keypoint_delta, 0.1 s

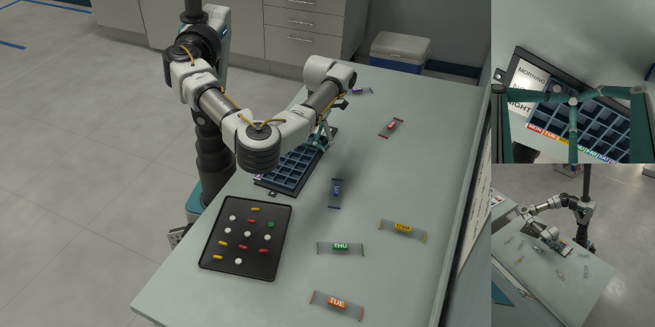R 165 893 1022, 0 100 0, -48 0 -88, 14, tips 0 -14 166, 12 7 167, -11 7 167. Base. Camera 1744, -5 68 74, 100 7 0

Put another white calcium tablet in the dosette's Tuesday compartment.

R500501500501500504497500496t500497500i502502500m499500500 B500500500
